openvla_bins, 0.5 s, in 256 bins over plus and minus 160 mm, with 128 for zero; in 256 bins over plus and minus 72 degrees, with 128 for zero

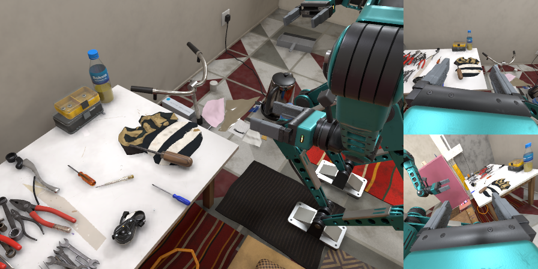R 315 -362 998, -71 59 -37, -63 -31 72, 94. L 154 -44 733, -77 -30 56, 64 -41 65, 94. Camera 771, -1 -69 -72

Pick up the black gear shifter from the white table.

128 136 137 128 128 128 255 128 136 137 128 128 128 255
